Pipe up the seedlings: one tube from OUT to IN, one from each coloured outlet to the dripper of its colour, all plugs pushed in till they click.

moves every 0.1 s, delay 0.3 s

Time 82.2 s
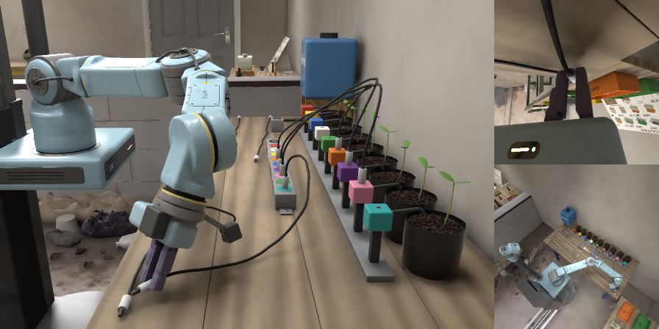C518 R470580373471591472569500428011e470520466

R535475520517508478500
R539478520516509478500
R542479520515509477500
R543479520514510477500
R544478521513511477500
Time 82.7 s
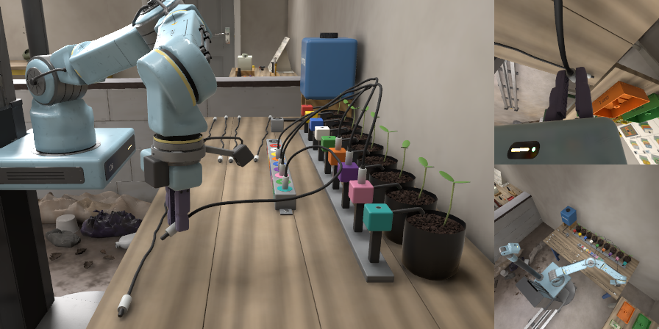C518 R482564384506600503558499418011e460499459

R545478521512512477500
R547478522510513477500
R548477521508514477500e504484516
R551477517507515477500
R550481509506516479500
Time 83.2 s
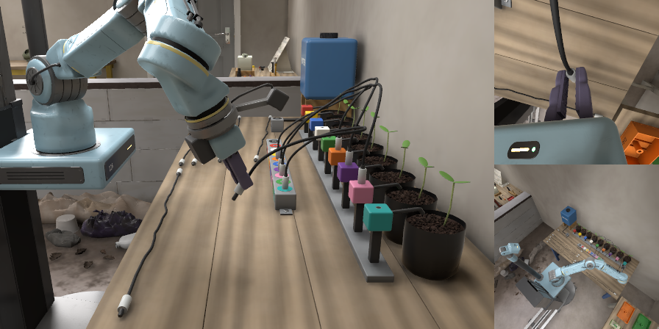C518 R506553395547586521540500408011e456490460

R543493488504517480500
R537506472502516481500
R527518469501514485500
R519521478500511489500
R510514490500506494500
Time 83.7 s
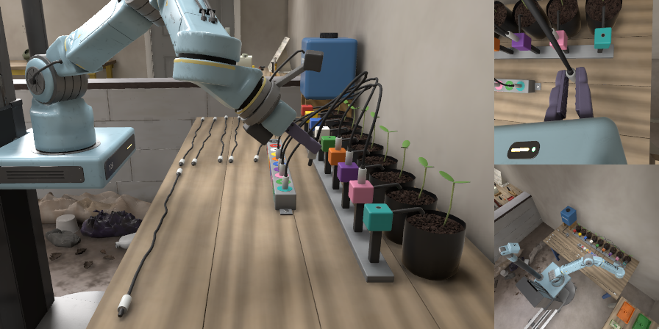C518 R531544398581558510513500401011e458492462

R503507496
R500501499
hold
R502500499
R513501499
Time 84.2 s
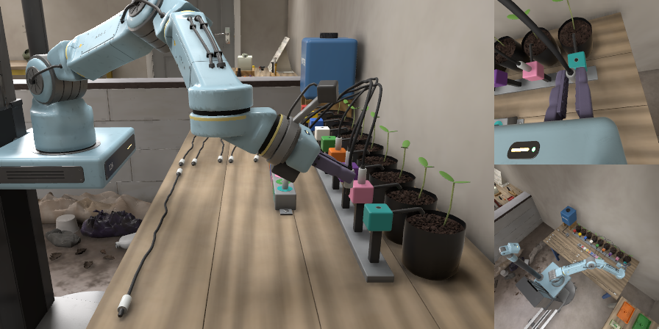C518 R538551391588547500500500400011e460499459

R524503499
R527507500
R523509500
R513510499
R504508499
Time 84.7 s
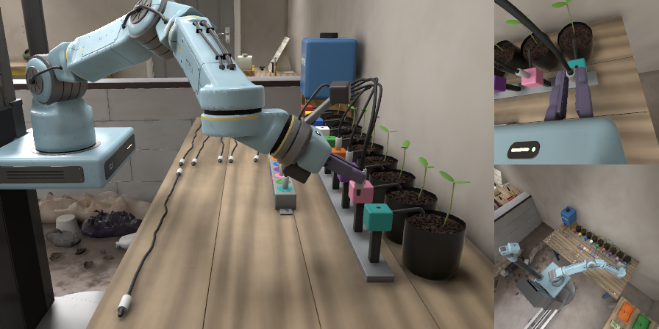C518 R545552390588547500500500400011e461506458

R500507500
R500508501
R500509501
R500511499
R500512499
